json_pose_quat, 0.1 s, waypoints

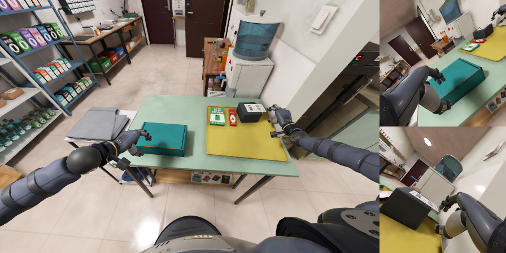R 615 -552 883, 74 -8 -67, 66 -7 75, 41, tips 15 19 124, 24 75 125, 6 75 125, -10 41 66, -22 39 60. L 452 141 937, 23 -27 -94, -86 39 -32, 51, tips 15 -14 124, 23 -80 125, 6 -80 125, -10 -40 66, -21 -39 59. Base. Head -8 48. Camera 128 -11 1397, 66 -9 -74, -13 -99 0
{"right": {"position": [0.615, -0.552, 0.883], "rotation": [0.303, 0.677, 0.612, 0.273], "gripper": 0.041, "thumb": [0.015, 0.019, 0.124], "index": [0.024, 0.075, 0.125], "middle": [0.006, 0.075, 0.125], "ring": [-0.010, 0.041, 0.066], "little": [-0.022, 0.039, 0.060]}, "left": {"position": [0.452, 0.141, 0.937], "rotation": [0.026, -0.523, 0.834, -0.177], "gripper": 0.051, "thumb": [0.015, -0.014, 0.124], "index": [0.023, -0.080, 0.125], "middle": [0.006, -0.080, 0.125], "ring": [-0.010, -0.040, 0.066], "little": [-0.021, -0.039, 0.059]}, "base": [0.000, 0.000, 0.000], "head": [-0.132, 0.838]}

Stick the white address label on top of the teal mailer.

{"right": {"position": [0.654, -0.547, 0.883], "rotation": [0.301, 0.678, 0.612, 0.274], "gripper": 0.020, "thumb": [0.015, 0.029, 0.124], "index": [0.024, 0.063, 0.125], "middle": [0.006, 0.065, 0.125], "ring": [-0.010, 0.041, 0.065]}, "left": {"position": [0.453, 0.142, 0.937], "rotation": [0.028, -0.523, 0.832, -0.184], "thumb": [0.014, -0.014, 0.124], "index": [0.023, -0.079, 0.126], "middle": [0.005, -0.080, 0.125]}, "head": [-0.131, 0.838]}
